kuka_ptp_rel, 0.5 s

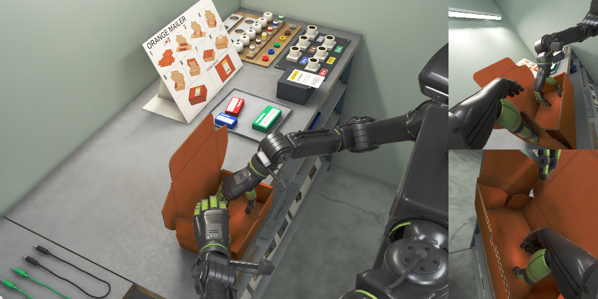R joints 38 27 -52 106 38 -70 15, 462 -34 837, 0 1 -100, 74 67 0, 43, tips 15 17 124, 20 75 125, 4 75 125, -12 77 122, -27 78 109. L joints 83 65 -111 118 47 7 26, 441 108 946, 30 -51 -80, -41 69 -60, 95, tips 14 11 123, 21 -100 125, 4 -99 125, -13 -100 122, -28 -100 105. Torso joints 424. Base. Camera 119 696 1797, 34 -66 -67, -89 -46 0

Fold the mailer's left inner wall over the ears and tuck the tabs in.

R: PTP_REL {A1 0.01, A2 -0.03, A3 -0.02, A4 0.04, A5 -0.05, A6 -0.05, A7 0.05}
R: GRIP(28.8)
L: PTP_REL {A1 14.25, A2 2.93, A3 -15.81, A4 6.68, A5 2.15, A6 -5.03, A7 -0.54}
L: GRIP(86.6)
L: SET_thumb({thumb_x 0.2, thumb_y -4.6, thumb_z 0.1})
